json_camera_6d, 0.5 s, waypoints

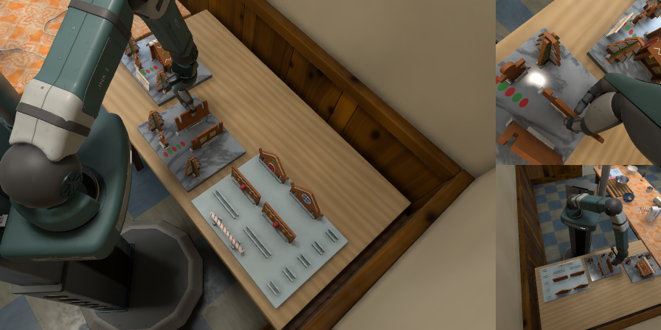R -183 -175 1104, 33 78 54, -56 -30 77, 0, tips 19 35 124, 19 50 107, 6 44 68. Base. Camera 998, 8 -45 -89
{"arm": {"position": [-0.183, -0.175, 1.104], "rotation": [-0.759, 0.555, -0.341, -0.563, -0.296, 0.772], "gripper": 0.000, "thumb": [0.019, 0.035, 0.124], "index": [0.019, 0.050, 0.107], "middle": [0.006, 0.044, 0.068]}, "base": [0.000, 0.000, 0.000]}

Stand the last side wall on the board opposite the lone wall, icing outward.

{"arm": {"position": [-0.184, -0.167, 1.117], "rotation": [-0.731, 0.578, -0.363, -0.590, -0.269, 0.761], "gripper": 0.000, "thumb": [0.019, 0.038, 0.124], "index": [0.019, 0.050, 0.107], "middle": [0.006, 0.044, 0.069]}, "base": [0.000, 0.000, 0.000]}
